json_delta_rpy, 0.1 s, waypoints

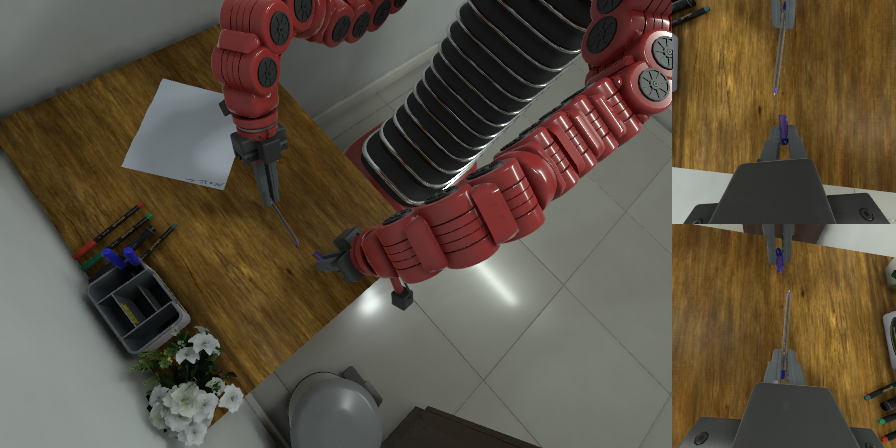R 720 10 803, 18 43 -88, 98 -10 15, 6. L 717 168 801, 17 -32 -93, -98 -11 -14, 10. Camera 870 235 1400, -33 -17 -93, -75 64 15

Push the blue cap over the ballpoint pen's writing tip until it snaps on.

{"right": {"position": {"x": -4.0, "y": 5.1, "z": 0.4}, "rotation": {"roll": 1.1, "pitch": -1.3, "yaw": 6.0}, "grip": 0.00}, "left": {"position": {"x": 1.4, "y": -6.7, "z": 0.7}, "rotation": {"roll": -0.2, "pitch": -1.4, "yaw": -6.0}, "grip": 0.00}}
